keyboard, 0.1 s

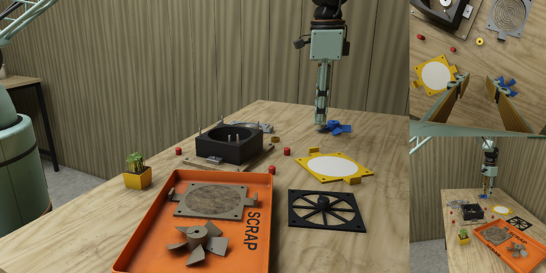R 327 316 993, -2 100 -1, 28 1 96, 54. Base. Camera 408, -2 35 94, 100 5 0

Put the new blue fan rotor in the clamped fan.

> d14 f1 w19 q1
